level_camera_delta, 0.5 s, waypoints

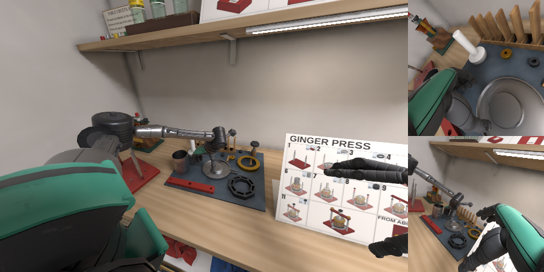R 237 232 141, -48 77 43, -12 -54 83, 96, tips 15 -12 123, 21 106 124, 4 106 125, -13 107 122, -28 104 102. L -18 449 517, 0 100 0, 66 0 -75, 79, tips 15 0 124, 21 -94 125, 4 -94 125, -12 -95 122, -28 -96 106. Base. Head 46 26. Camera 504, -3 49 87, 100 7 0

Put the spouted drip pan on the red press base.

L549498499500498500499t500500500i500501500m500500500r500500500l499500501 B500500500 E499500
